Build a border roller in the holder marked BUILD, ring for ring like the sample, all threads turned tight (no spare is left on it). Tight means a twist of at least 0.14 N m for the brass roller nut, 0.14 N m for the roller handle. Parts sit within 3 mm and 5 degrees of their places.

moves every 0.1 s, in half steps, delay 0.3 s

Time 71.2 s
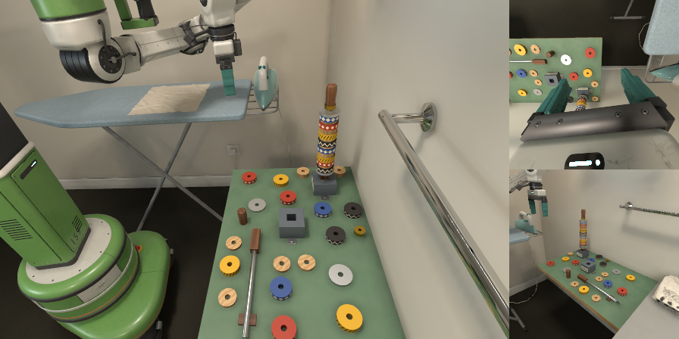C539 R473579443500600500490500599094e437556509

hold
B496502496
B486506487
B473512477
R497498500 B463517468
B459520463
B459520463
B464517468
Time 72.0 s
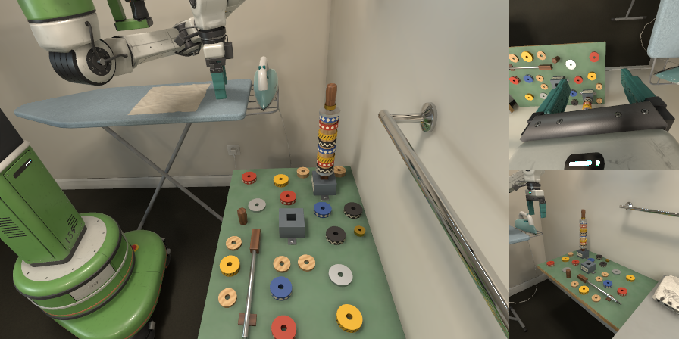C539 R465579438500600500495500600094e434556506

B474512477
B487506488
hold
hold
hold
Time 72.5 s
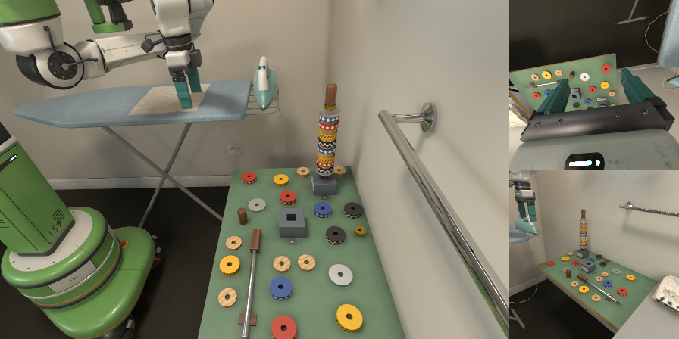C539 R447579428500600500507500600094e423556498

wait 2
E504499
E523495
E554489
E586482
E608477
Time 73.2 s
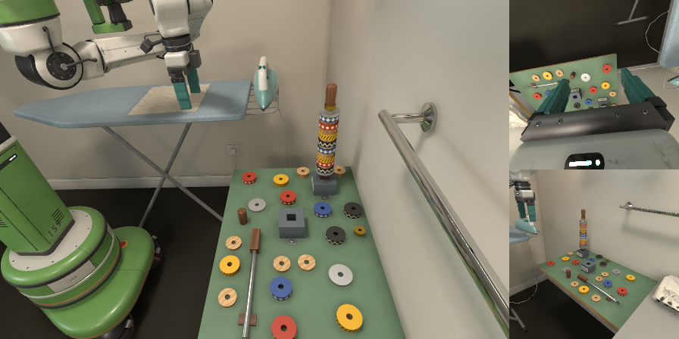C539 R447579427500600500507500600094e423556498

E612476
E597480
E566486
hold
hold
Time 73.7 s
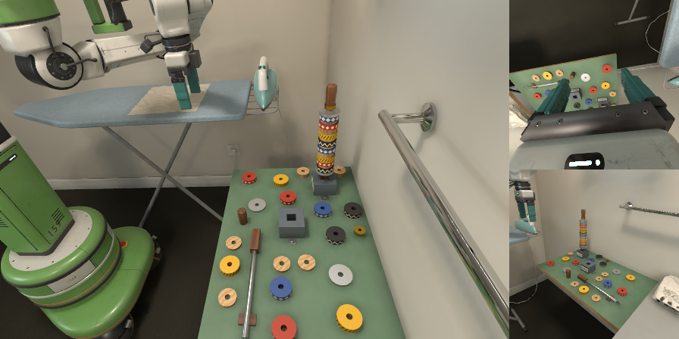C539 R447579427500600500507500600094e423556498

hold
hold
hold
hold
hold
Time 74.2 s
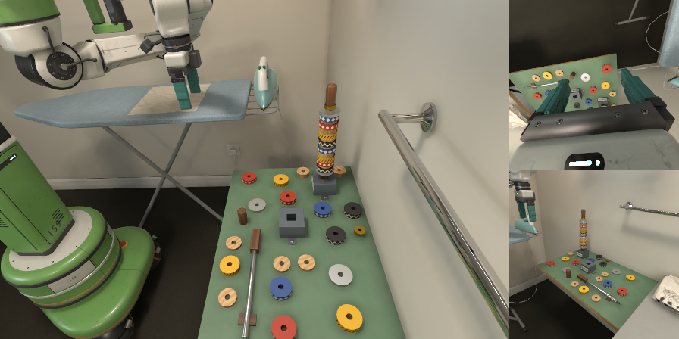C539 R447579427500600500507500600094e423556498

hold
R503498495499500498500
R507494490496498495500
R513492482494496493500e511508488
R516490475491496492500e518520482
R522486467488494489500e523524477
R525482462485492485500e523520473
R527476455483490484500e525522472
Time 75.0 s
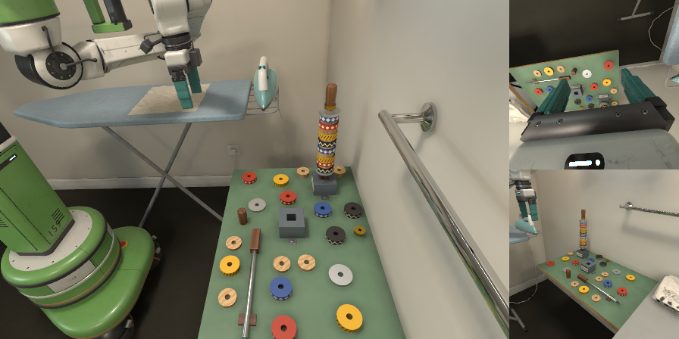C539 R449577425504600497505503600094e424556497

R529474448481488483500e529526465
R532470443477486484500e532528458
R533464439473484485500e534534451
R534460436468482484500e533540447
R535456434463480486500e530542444
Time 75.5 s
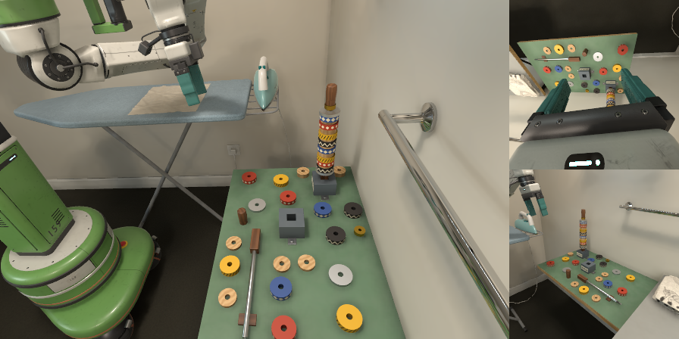C539 R456572413518597483498518598094e431563489

R533452434459478489500e529544440
R534450436456476492500e527546432
R534448438453472497500e525550426
R534448445451470502500e519552422
R535450448448470506500e514556419
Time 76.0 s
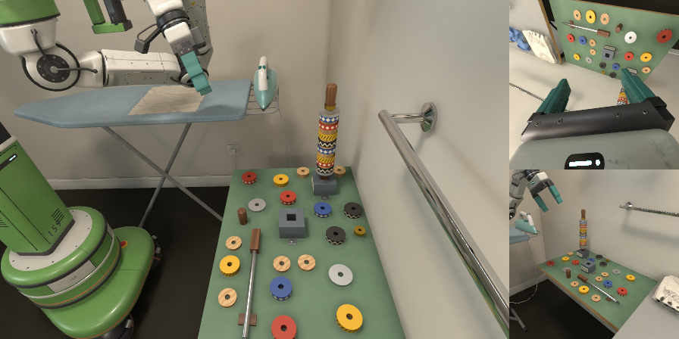C539 R465560396534584458484549586094e439573475

R537456456445468511500e507558415
R539464462445464518500e500560413
R542472472444462522500e491560411
R546484481445462526500e484562413
R555494495449458527500e480556416
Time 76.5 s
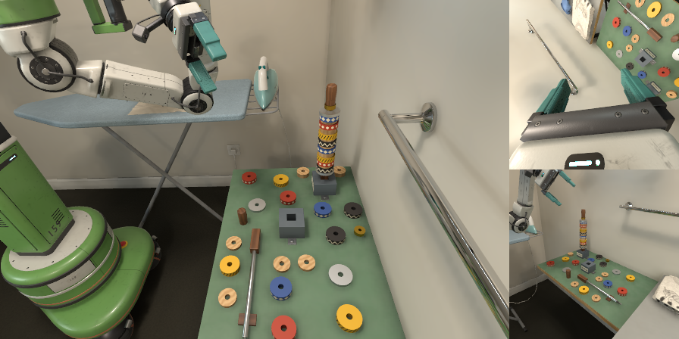C539 R474549383544564437463577552094e444587454

R563498511457452523500e480546421
R568496535462446519500e481534426
R566492556465444514500e484522436
R558486571466446512500e488514443
R547486578466450512500e491508446
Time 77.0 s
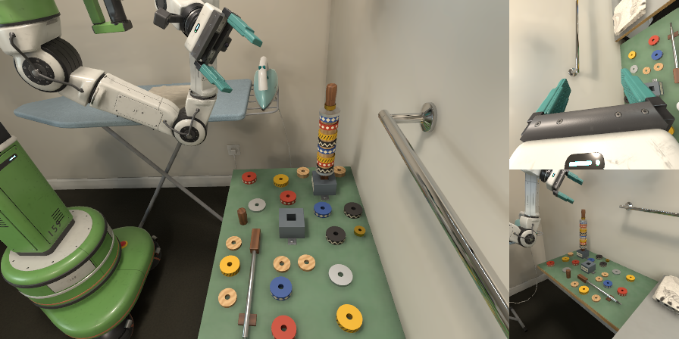C539 R489545381561542432435575488094e441601432

R540492584462452513500e492504450
R535504588461454515500e490506451
R529520589461454517500e486506452
R523536589464456521500e484506452
R517552589465456522500e483506453
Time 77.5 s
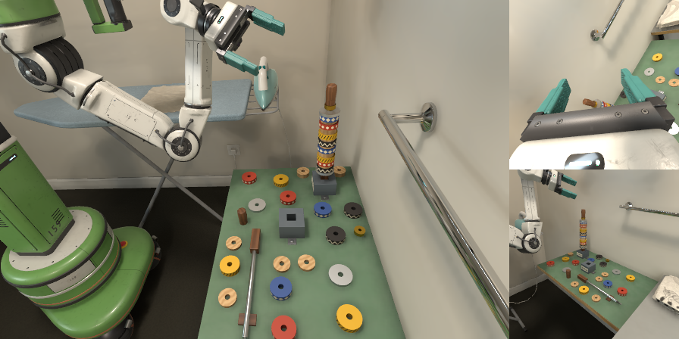C539 R503544401582532453443553437094e437605416

R510564587463456525500e481506454
R506570579465456524500e482504451
R508562571471460521500e486492444
R518544555475462515500e494472427
R529522535481468507500e500448411
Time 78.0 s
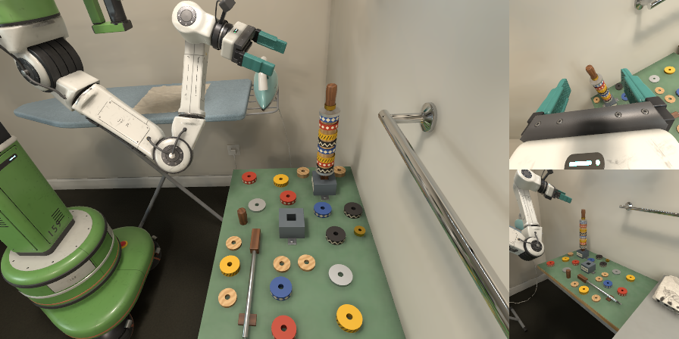C539 R508557424589538476468516407094e433607404

R534512511488474503500e499434401
R532514495493480504500e494428400
R528522480496486509500e487426404
R522532467499490513500e479426410
R515542456500494515500e470428415
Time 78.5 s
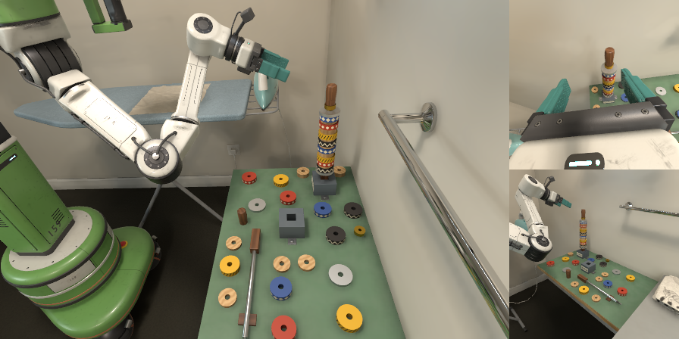C539 R514567433589545494495495400094e431598384

R508550446501496516500e466430424
R501554437501500518500e461432430
R495558431502504520500e459436437
R488560427504506520500e458440446
R483558426504508520500e457444452
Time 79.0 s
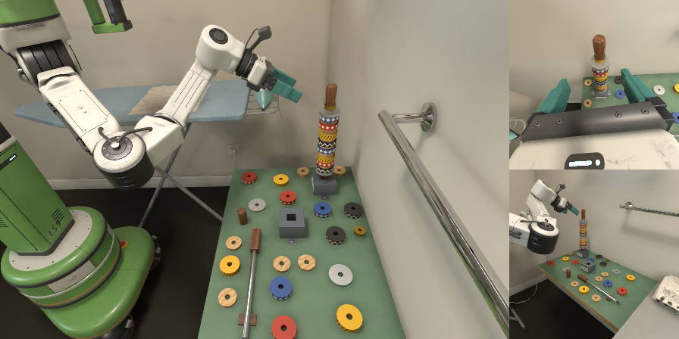C539 R518579422583556498503494400094e425580361

R479552425504510520500e459448460
R478548429505512517500e461454465
R477544432504512515500e462458469
R476538438504510513500e466462474
R476530444503510512500e472470481
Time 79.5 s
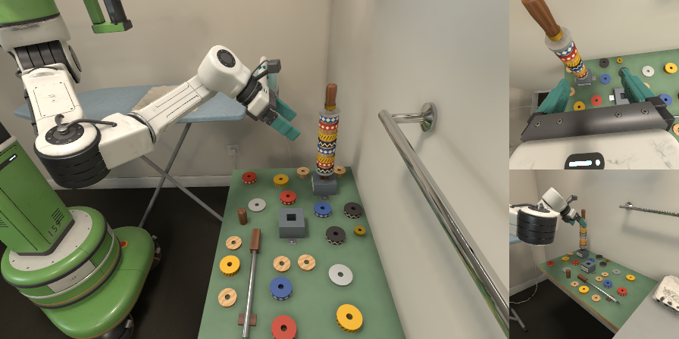C539 R515594403571570495496496400094e413565347

R479526454505510509500e475474484
R483520463504508507500e482476488
R486514473502506508500
R491508484
hold
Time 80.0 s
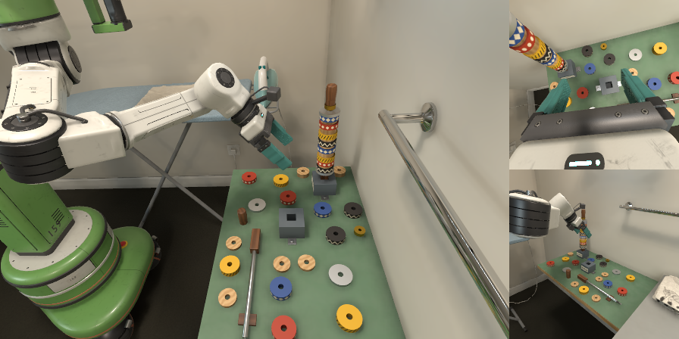C539 R509604388563577491487500401094e405556341

hold
R500498500
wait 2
R523522493500500500460
R548546486500500500460
R565564481500500500460
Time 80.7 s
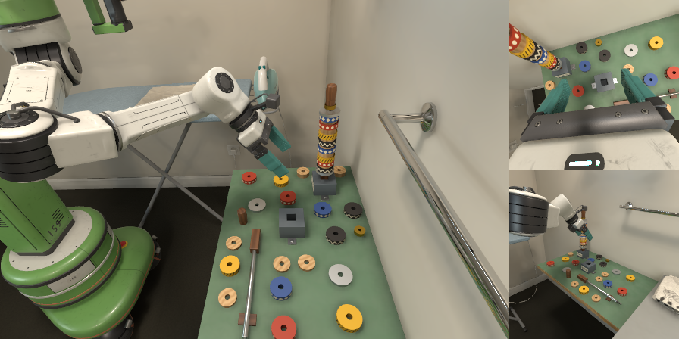C539 R507605385561579490485500401094e403554340

R570564482
R574568481500500500460
R573568479500500500465
R573566479
R573568479499500498500
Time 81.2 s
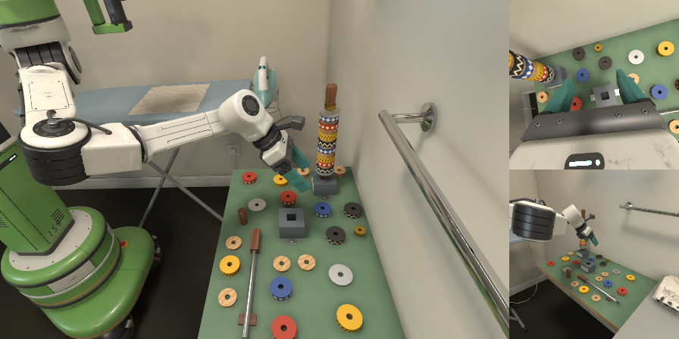C539 R521619381561579491485500401073e410561345

R573568479
R573568479
R574568481
R572566482
R563558482
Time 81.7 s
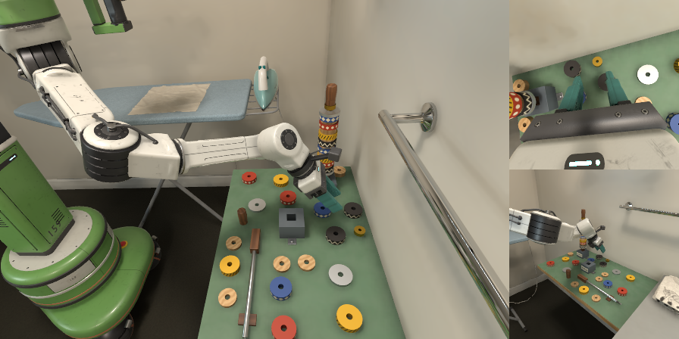C539 R541637376560579491485500401043e424570356

R552544485
R529524492
hold
R501500498
hold
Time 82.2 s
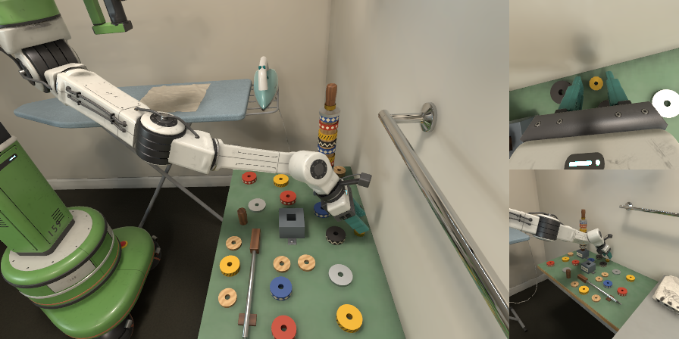C539 R557652371561579491485500401043e439577377

hold
R500514500
R501530502
R501536504
R502528499500500500460
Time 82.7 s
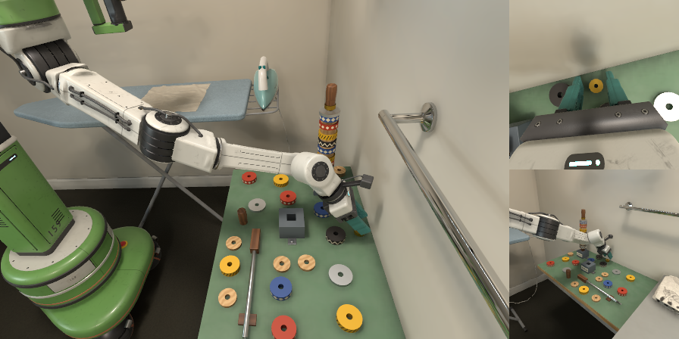C539 R558652371561579491485500401043e441578380

R500518500500500500460
R500506500500500500460
hold
R500500500
R500500500500500500466
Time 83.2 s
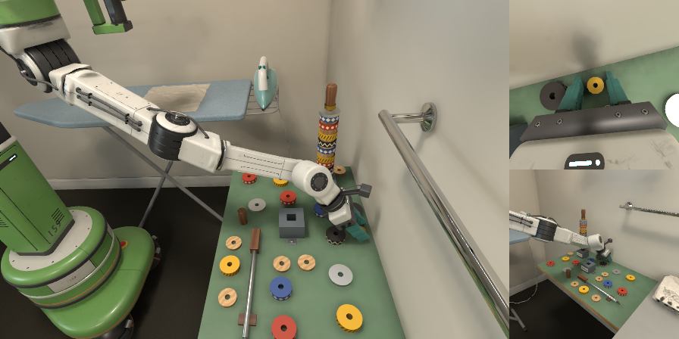C539 R558660371561579491485500401043e443582387

hold
hold
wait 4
R498470499
R492444494e483462438
R475438470
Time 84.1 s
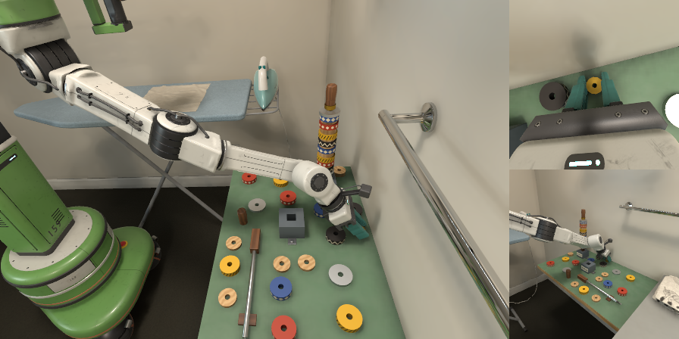C539 R558660371561579491485500401028e443582388

R453458453
R436478435
R430490428500498500500
R427498427
R427500427
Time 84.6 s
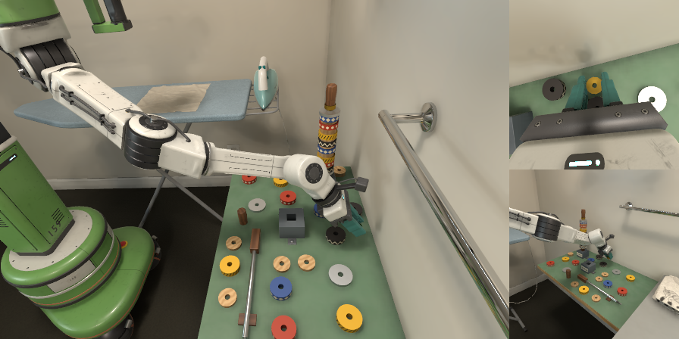C539 R553650366561579490485500401028e436576372

R429498426500498500500
R429500426
R430504428
R433508434
R453524451
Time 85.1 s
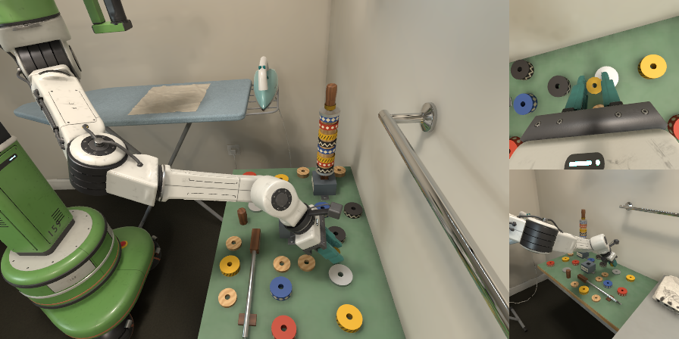C539 R532649345561579491486500401028e417574353

R471542473
R489548491500498500500
R496540495
R500524500
R500510500500500500515
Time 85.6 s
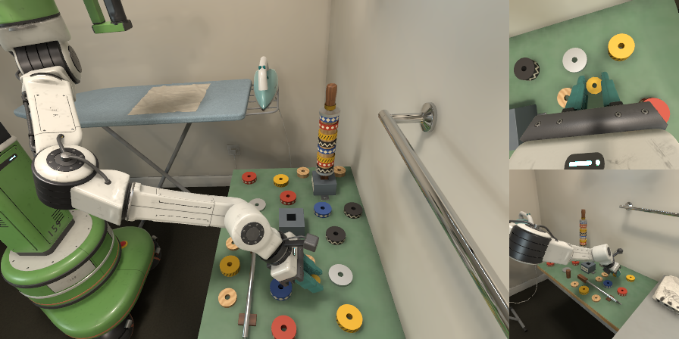C539 R520654333561579492487500401028e405575346

R500502500
R500500500
hold
hold
hold
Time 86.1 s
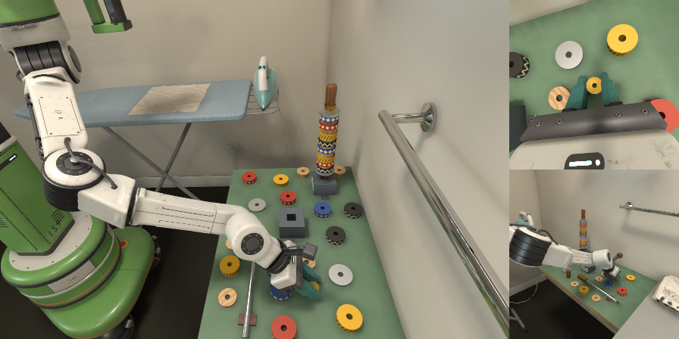C539 R519660332561579492487500401028e406579348

hold
hold
R494466502502502501481
R487438506505506505500
R468448511511514509500
R450480522519520515500e471470477
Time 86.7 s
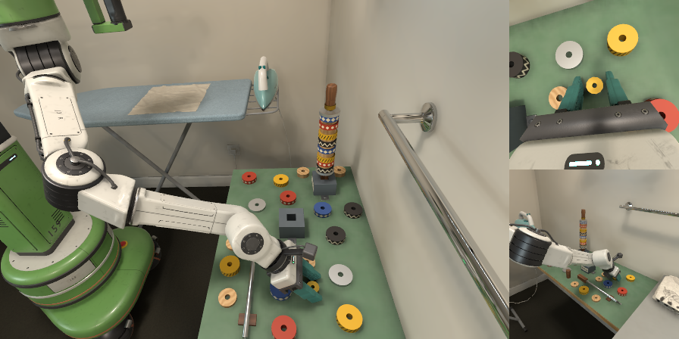C539 R519660332561579492487500401043e406579348

R444494524523524516500e474476480
R446500522524524518500
R452502520522524521500
R458502520522524521500
R463500517524524518500
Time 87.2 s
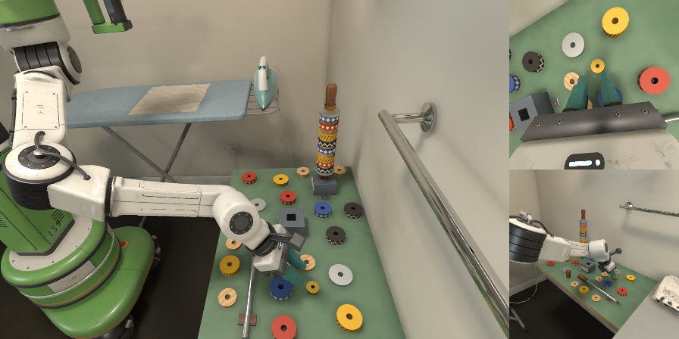C539 R509651336551586495471512405024e399571342

R466500514524526518500
R472500512522526519500
R479502512522524519500
R480502510524524518500
R482500509524524518500
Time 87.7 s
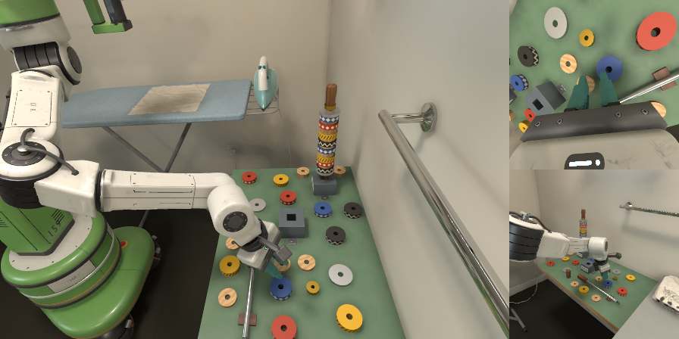C539 R498651341536593504447524419024e396568340

R482500511522524519500
R482498511522524519500
R482498511522524519500
R482498509524524518500
R482500511524526518500
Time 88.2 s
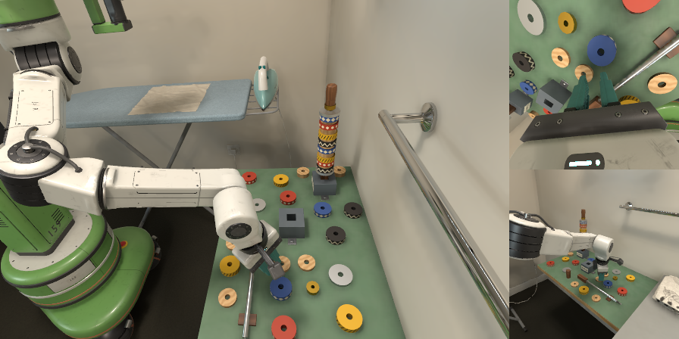C539 R493652344522596518427528438024e399567341

R482498511522526519500e512500505
R482498511522524519500e512500505
R484496511522524519500e514506506
R484498511524524518500e512510507
R484498511524524518500
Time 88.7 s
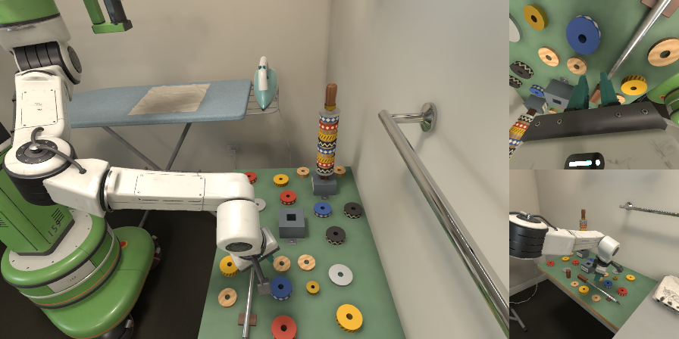C539 R489651347512593534410525463024e401569342

R484496509522524519500
R484496511522524519500
R485496513522526519500
R485496513523524516500
R488496508521522515500
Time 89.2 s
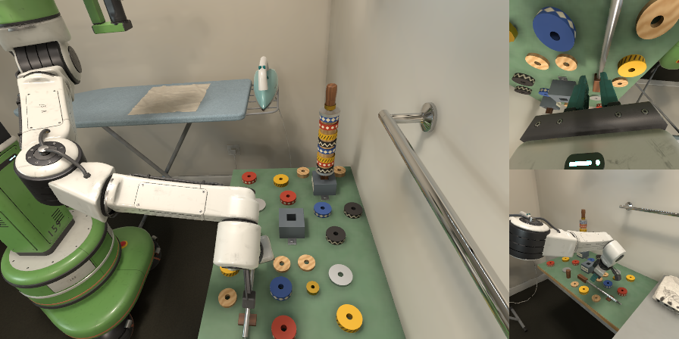C539 R485651349506586551402514489024e404571344

R490498507516518512500
R495498505509510508500
hold
hold
hold
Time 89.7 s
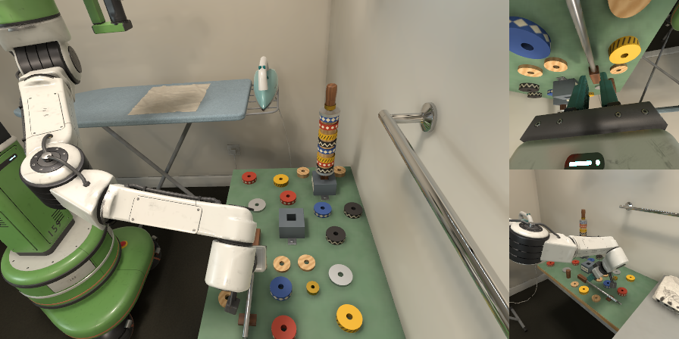C539 R482650352507577563400502509024e403574345

R501520496
R502542493e526516520
R503548497500498500500
R502538499500498500476
R500524500
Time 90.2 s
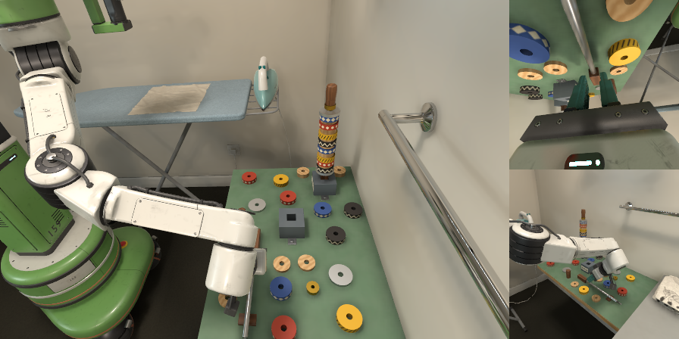C539 R482653351506577564400500510024e404575346

hold
R500502500
hold
hold
hold
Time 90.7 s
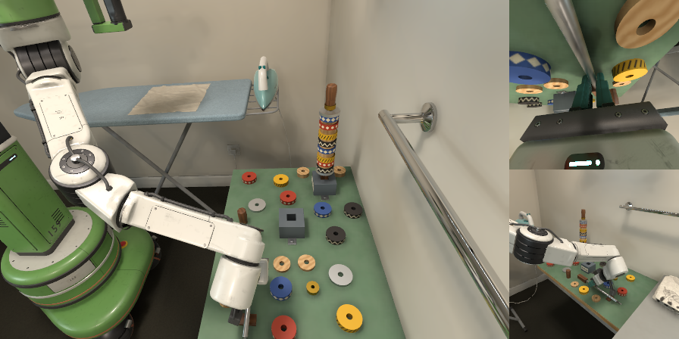C539 R482660351506576564400500509012e410579350

hold
R502466499495496495500
R502434501489490491500
R507414509483484484500e451440453
R512420521480480481500e458440462
R518436532478478481500e472448475
R521456538478478481500e485462485
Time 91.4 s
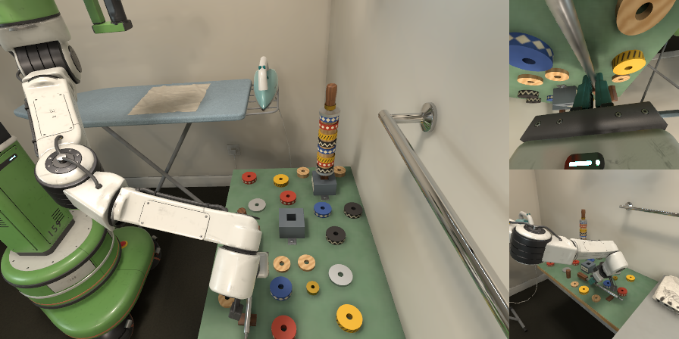C539 R482653351506579561400503505011e405575346

R524466539478478479500e493470490
R524466539479478479500e498470492
R525466539478478479500
R525468539478478479500
R524468539478478479500
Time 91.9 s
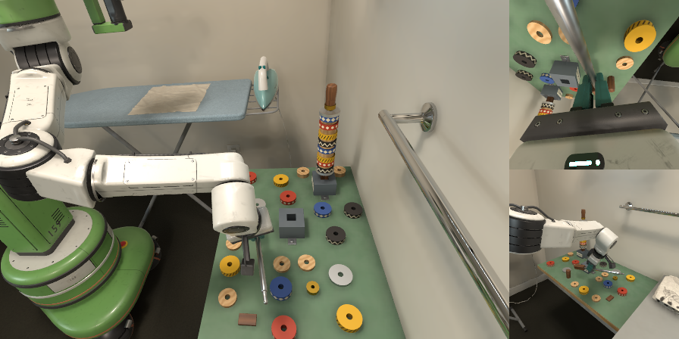C539 R487639359510589545403520484011e399563340

R525466539478478479500
R525466539478478479500
R525468537478478479500
R521472531478478479500e509472502
R520474526478478479500
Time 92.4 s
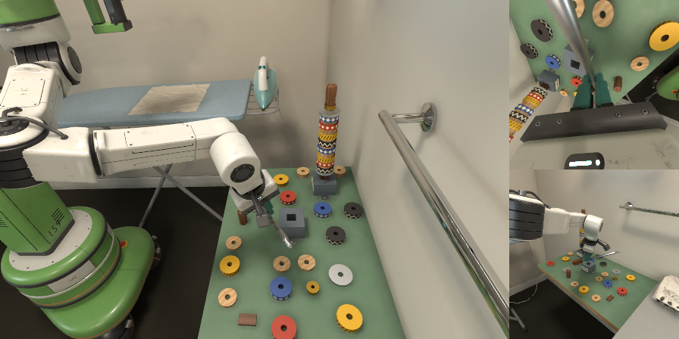C539 R494631369520594528414531459011e399555339

R518476520478478481500
R517480516478478481500
R517482510478476479500
R516486506478476479500
R513488502478478479500
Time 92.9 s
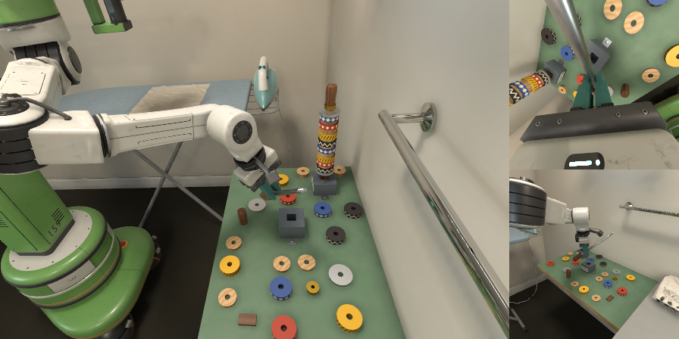C539 R499624376532594515429534438011e402549339

R513488502476478480500
R513488501476478480500
R513488501478478479500
R511488501478478479500
R511488501478478479500
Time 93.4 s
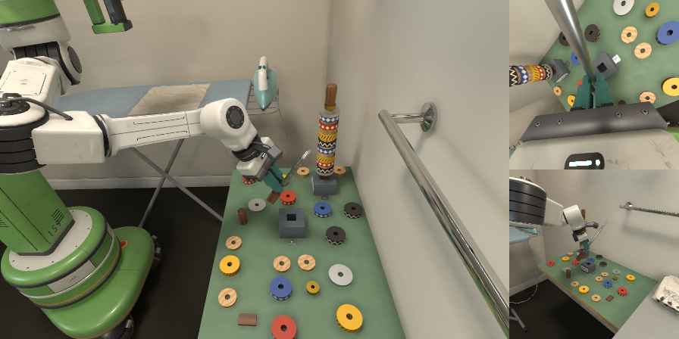C539 R504620378548588502452528417011e401549339

R513488502478478479500
R513488502478478479500
R511492503478478479500
R509498504478480481500
R509516502483484484500
